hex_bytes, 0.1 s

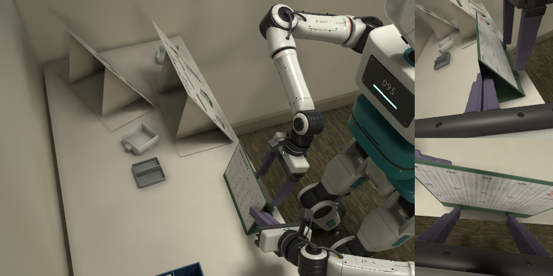R 179 976 686, -29 95 -8, -28 0 96, 101. L 127 947 583, -38 48 79, 92 30 26, 1. Camera 1033, 0 74 67, 100 0 0

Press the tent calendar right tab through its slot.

7EF77C7FA7F78EC8177E7800800800800800800FFF
